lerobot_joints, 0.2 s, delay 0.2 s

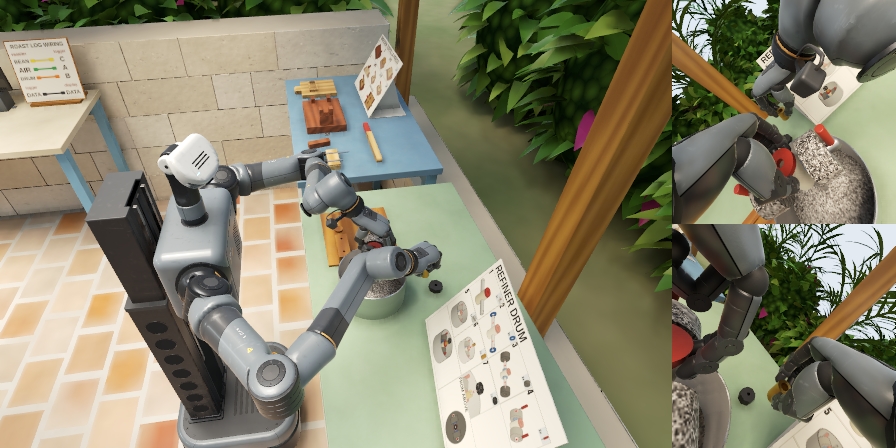R joints 71 79 -62 119 64 -41 41, 637 -127 169, 28 17 -94, 81 48 33, 15, tips 17 30 123, 25 61 125, 6 62 124, -14 43 57. L joints 79 37 -52 118 58 -99 71, 512 -61 190, 1 1 -100, -96 29 -1, 35, tips 17 -21 124, 26 -71 125, 6 -72 125, -14 -43 57. Torso joints 542. Base. Camera 325 -835 1011, 8 73 -67, 99 -13 -2
{"right_j1.pos": 71.0, "right_j2.pos": 78.7, "right_j3.pos": -61.9, "right_j4.pos": 118.8, "right_j5.pos": 64.5, "right_j6.pos": -41.0, "right_j7.pos": 40.5, "right_grip.pos": 16, "right_thumb_x.pos": 16.7, "right_thumb_y.pos": 30.3, "right_thumb_z.pos": 123.3, "right_index_x.pos": 24.8, "right_index_y.pos": 61.1, "right_index_z.pos": 124.7, "right_middle_x.pos": 5.6, "right_middle_y.pos": 62.2, "right_middle_z.pos": 123.9, "right_ring_x.pos": -13.6, "right_ring_y.pos": 42.8, "right_ring_z.pos": 56.6, "left_j1.pos": 79.4, "left_j2.pos": 37.3, "left_j3.pos": -52.0, "left_j4.pos": 118.4, "left_j5.pos": 58.1, "left_j6.pos": -98.6, "left_j7.pos": 70.6, "left_grip.pos": 36, "left_thumb_x.pos": 16.5, "left_thumb_y.pos": -20.5, "left_thumb_z.pos": 123.5, "left_index_x.pos": 25.7, "left_index_y.pos": -71.3, "left_index_z.pos": 124.9, "left_middle_x.pos": 5.6, "left_middle_y.pos": -72.2, "left_middle_z.pos": 125.1, "left_ring_x.pos": -13.5, "left_ring_y.pos": -42.7, "left_ring_z.pos": 56.6, "t1.pos": 542.5, "forward.pos": 0.0, "left.pos": 0.0, "turn_left.pos": 0.0}

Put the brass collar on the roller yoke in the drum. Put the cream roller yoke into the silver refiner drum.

{"right_j1.pos": 70.9, "right_j2.pos": 78.9, "right_j3.pos": -61.8, "right_j4.pos": 119.2, "right_j5.pos": 64.3, "right_j6.pos": -41.0, "right_j7.pos": 40.8, "right_grip.pos": 0, "right_thumb_x.pos": 18.7, "right_thumb_y.pos": 47.7, "right_thumb_z.pos": 117.6, "right_index_x.pos": 23.8, "right_index_y.pos": 51.9, "right_index_z.pos": 121.6, "right_middle_x.pos": 5.6, "right_middle_y.pos": 54.9, "right_middle_z.pos": 121.0, "right_ring_x.pos": -13.5, "right_ring_y.pos": 42.9, "right_ring_z.pos": 56.6, "left_j1.pos": 78.1, "left_j2.pos": 37.4, "left_j3.pos": -53.1, "left_j4.pos": 119.3, "left_j5.pos": 56.5, "left_j6.pos": -97.9, "left_j7.pos": 71.2, "left_grip.pos": 21, "left_thumb_x.pos": 20.0, "left_thumb_y.pos": -54.1, "left_thumb_z.pos": 112.7, "left_index_x.pos": 23.8, "left_index_y.pos": -53.1, "left_index_z.pos": 119.8, "left_middle_x.pos": 5.6, "left_middle_y.pos": -54.6, "left_middle_z.pos": 118.5, "left_ring_x.pos": -13.4, "left_ring_y.pos": -42.8, "left_ring_z.pos": 56.5, "t1.pos": 543.0, "forward.pos": 0.0, "left.pos": 0.0, "turn_left.pos": 0.0}
